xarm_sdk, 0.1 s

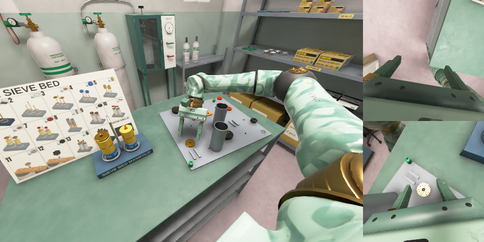R 456 -285 62, -33 42 -84, 79 62 0, 64. L 409 406 232, 0 0 -100, 0 -100 0, 110. Base. Head -34 40. Camera 163 -48 459, 63 -43 -65, -56 -83 0
right.set_servo_cartesian([456.2, -284.8, 61.6, 179.9, -32.6, 128.1])
right.set_gripper_position(498)
left.set_servo_cartesian([409.4, 406.4, 232.1, 180.0, 0.1, 0.0])
left.set_gripper_position(850)
base.move(0.0, 0.0, 0.0)
head.move(-34.3, 40.2)

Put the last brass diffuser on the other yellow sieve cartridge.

right.set_servo_cartesian([452.7, -291.6, 58.0, 180.3, -33.1, 128.6])
left.set_servo_cartesian([409.4, 406.5, 232.2, 180.0, 0.0, 0.0])
base.move(0.1, 0.1, 0.0)
head.move(-34.2, 40.2)
